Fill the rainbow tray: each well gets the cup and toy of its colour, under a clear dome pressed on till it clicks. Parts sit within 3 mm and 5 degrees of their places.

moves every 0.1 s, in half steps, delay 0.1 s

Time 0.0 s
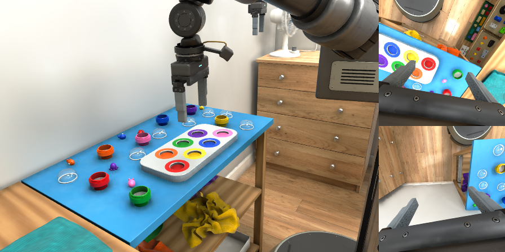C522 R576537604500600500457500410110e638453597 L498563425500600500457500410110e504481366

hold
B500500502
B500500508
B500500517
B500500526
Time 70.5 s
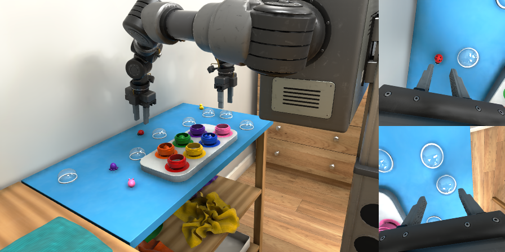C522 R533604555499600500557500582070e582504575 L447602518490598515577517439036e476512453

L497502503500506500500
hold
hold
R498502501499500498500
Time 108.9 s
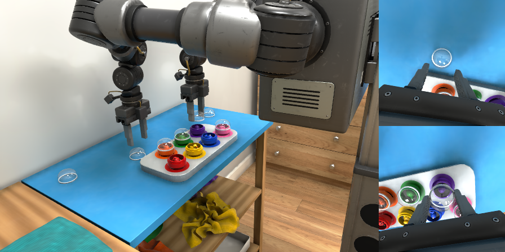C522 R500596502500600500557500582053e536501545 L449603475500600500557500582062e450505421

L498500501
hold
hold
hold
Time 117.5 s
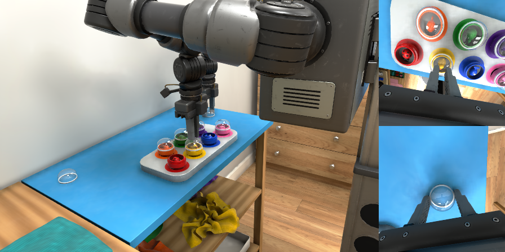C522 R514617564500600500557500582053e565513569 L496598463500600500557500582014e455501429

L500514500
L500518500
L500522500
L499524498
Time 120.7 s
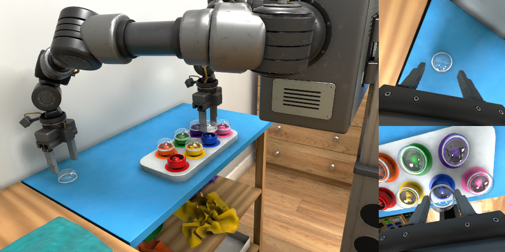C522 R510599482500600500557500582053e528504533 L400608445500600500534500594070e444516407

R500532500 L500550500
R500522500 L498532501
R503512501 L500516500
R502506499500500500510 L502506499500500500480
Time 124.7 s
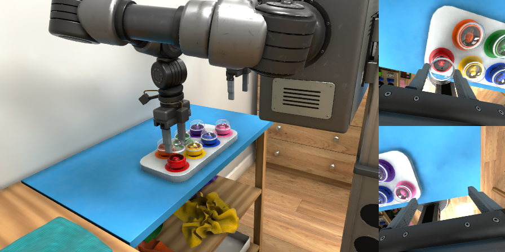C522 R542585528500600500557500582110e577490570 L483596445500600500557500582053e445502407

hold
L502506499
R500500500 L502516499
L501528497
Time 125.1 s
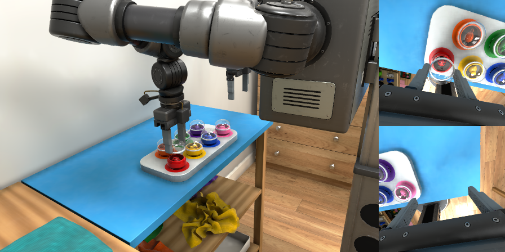C522 R542585528500600500557500582110e577490570 L483598445500600500557500582053e444503407

L499536498
L500532500
L500522500
L500512500
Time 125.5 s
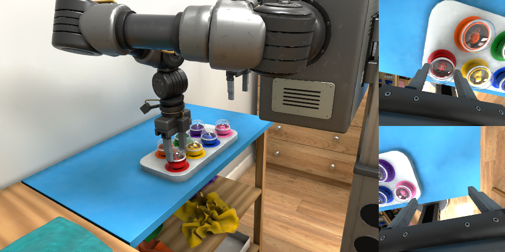C522 R542585528500600500557500582110e577490570 L483604445500600500557500582054e444508408

L502506499500500500510
L502502499500500500508
hold
hold
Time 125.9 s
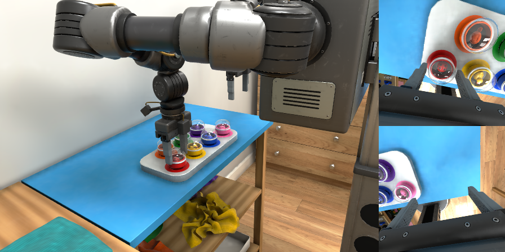C522 R542585528500600500557500582110e577490570 L483605445500600500557500582062e444509408

L500496500
L500476500
L500458500
L500458500
L500470500500500500460
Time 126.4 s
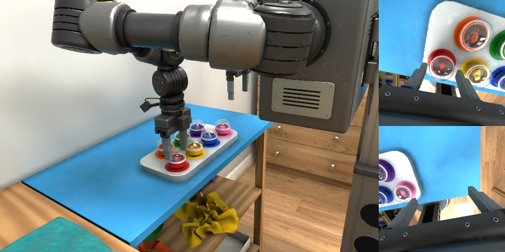C522 R542585528500600500557500582110e577490570 L483599445500600500557500582062e444504407

L498486501500500500460
L498498501500500500460
L500506500500500500460
L500508500
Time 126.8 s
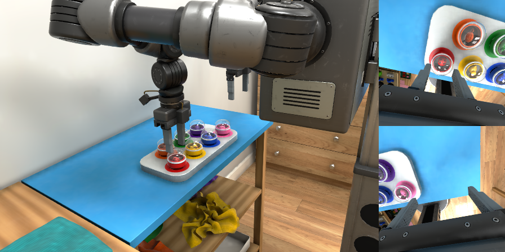C522 R542585528500600500557500582110e577490570 L483597445500600500557500582033e444503407

L500506500
L500506500
L500512500
L500518500
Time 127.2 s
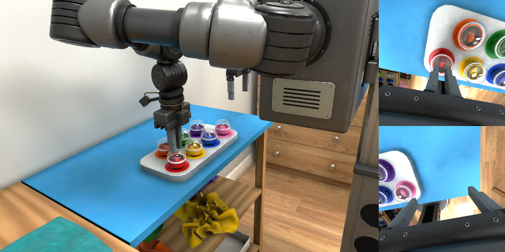C522 R542585528500600500557500582110e577490570 L483598445500600500557500582014e444504407

L499520498
L499524498
hold
hold
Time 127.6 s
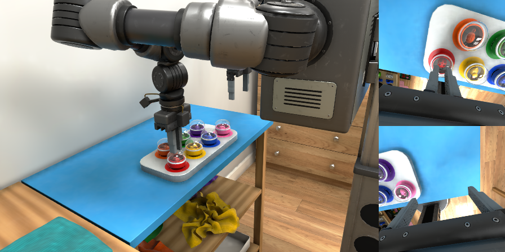C522 R542585528500600500557500582110e577490570 L483599445499600500557500582014e444505407

L502508499e502498504
L498492495
L482464473
L463440446
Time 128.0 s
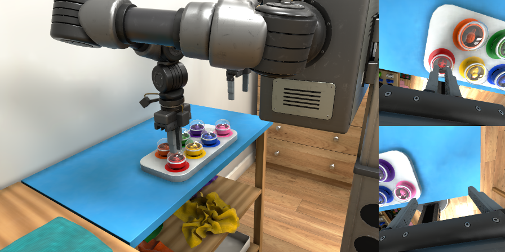C522 R542585528500600500557500582110e577490570 L483598445500600500557500582014e444501404

L447438421
L440450409500500500540e493452372
L439466411500500500540e500462373
L446482423500500500540
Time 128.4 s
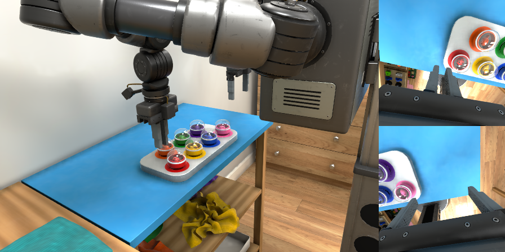C522 R542585528500600500557500582110e577490570 L471586428500600500557500582014e442492378

L462494445498500501540
L476502465498500501540
L489502485498500501540
L497502497500500500540
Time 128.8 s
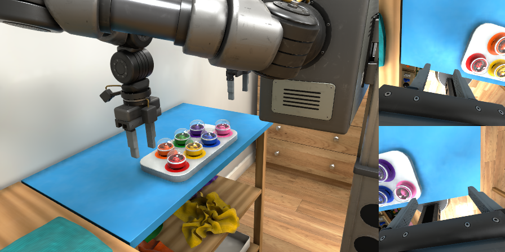C522 R542585528500600500557500582110e577490570 L464585418500600500557500582057e442493367

L500500500500500500539
L500500500
hold
hold
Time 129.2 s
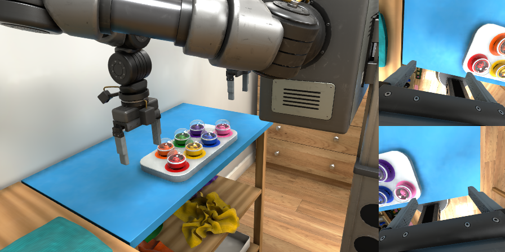C522 R542585528500600500557500582110e577490570 L464585418500600500557500582110e442493366

hold
hold
hold
hold
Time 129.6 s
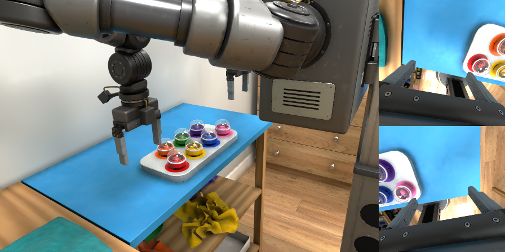C522 R542585528500600500557500582110e577490570 L464585418500600500557500582110e442493366

hold
hold
hold
hold
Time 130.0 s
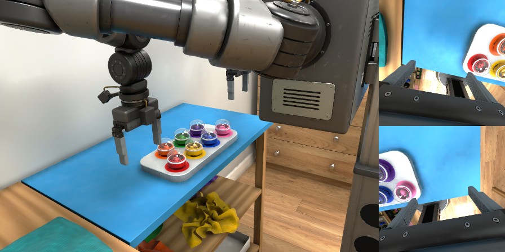C522 R542585528500600500557500582110e577490570 L464585418500600500557500582110e442493366

done
